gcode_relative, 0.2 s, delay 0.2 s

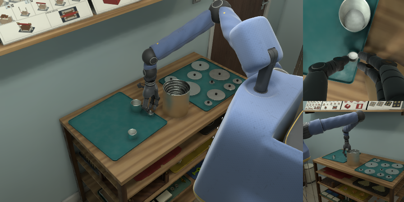R 727 -274 900, 0 1 -100, 8 -100 -1, 21, tips 0 -22 177, 15 21 178, -15 21 178. Base. Camera -160 812 2081, 49 -61 -63, -78 -62 -1

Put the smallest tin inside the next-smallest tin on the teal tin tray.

G91 G1 X-0.2 Y0.6 Z-5.4 A0.0 B0.0 C0.0 S21.2
